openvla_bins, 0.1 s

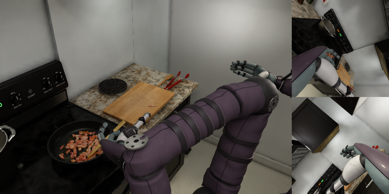R 410 -101 1119, -98 5 -21, -19 -68 71, 114, tips 15 -24 137, 21 109 141, 4 109 141, -13 110 136, -28 111 118. L -57 68 725, 18 -52 83, 91 -24 -34, 82, tips 15 25 137, 15 -109 141, 7 -35 80, -9 -32 70, -22 -31 63. Camera 1749, -1 -84 -54

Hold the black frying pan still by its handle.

128 128 128 128 128 128 255 128 128 128 128 128 128 128 128 128 128 128 128 128 128 128 123 133 130 123 136 128 183 128 128 128 128 128 128 128 128 128 128 128 128 128 128 128
